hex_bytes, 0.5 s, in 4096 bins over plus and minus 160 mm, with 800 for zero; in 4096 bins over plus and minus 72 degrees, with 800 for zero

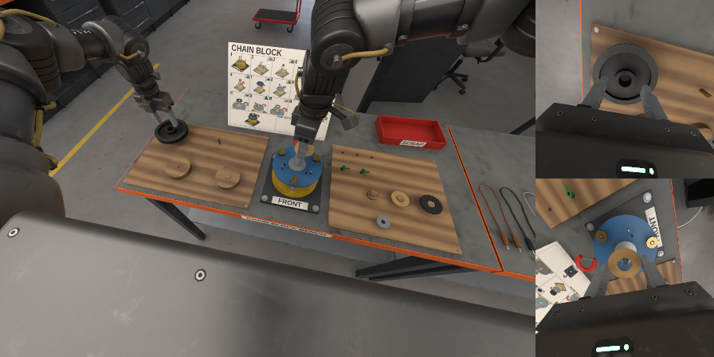R 104 407 351, 0 100 0, -39 0 -92, 55. L -391 514 568, 0 100 0, 98 0 -22, 58. Base. Camera 588, 0 86 52, 100 0 0

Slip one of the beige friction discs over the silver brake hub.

7B08109508008008009B0800800800800800800782800800800
